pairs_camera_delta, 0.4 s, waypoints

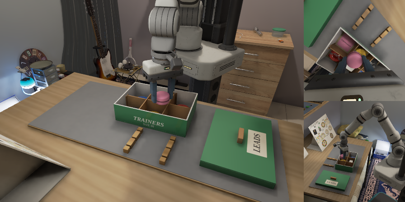R 33 -14 652, 0 84 54, -92 22 -34, 46. Camera 456, -1 -84 -54

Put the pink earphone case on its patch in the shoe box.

position x=+46 y=+12 z=-16 rotation rx=+0.1 ry=+0.6 rz=-0.3 grip=-4
